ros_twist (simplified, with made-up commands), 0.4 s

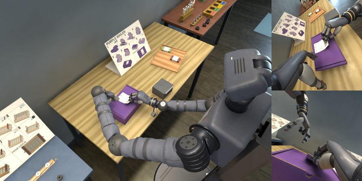R 595 21 105, 71 40 -58, 60 7 80, 0, tips 15 42 124, 24 53 125, 6 53 125, -10 43 56, -22 42 50. L 636 167 154, -8 16 -98, -41 90 18, 90, tips 15 6 124, 23 -99 126, 6 -99 125, -10 -40 66, -21 -39 60. Base. Camera 40 546 1161, 43 -45 -78, -72 -69 0

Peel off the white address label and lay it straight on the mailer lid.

right_twist: {linear: {x: -0.002, y: 0.000, z: -0.007}, angular: {x: 0.00, y: 0.02, z: 0.00}}
right_gripper: {position: 0.000}
right_thumb: {thumb_x: 0.000, thumb_y: 0.000, thumb_z: 0.000}
right_index: {index_x: 0.000, index_y: 0.000, index_z: 0.000}
right_middle: {middle_x: 0.000, middle_y: 0.000, middle_z: 0.000}
right_ring: {ring_x: 0.000, ring_y: 0.000, ring_z: 0.000}
right_little: {little_x: 0.000, little_y: 0.000, little_z: 0.000}
left_twist: {linear: {x: 0.003, y: -0.007, z: 0.000}, angular: {x: 0.00, y: 0.00, z: 0.00}}
left_gripper: {position: 0.089}
left_thumb: {thumb_x: 0.000, thumb_y: 0.000, thumb_z: 0.000}
left_index: {index_x: 0.000, index_y: 0.000, index_z: 0.000}
left_middle: {middle_x: 0.000, middle_y: 0.000, middle_z: 0.000}
left_ring: {ring_x: 0.000, ring_y: 0.000, ring_z: 0.000}
left_little: {little_x: 0.000, little_y: 0.000, little_z: 0.000}
cmd_vel: {linear: {x: 0.000, y: 0.000}, angular: {z: 0.000}}
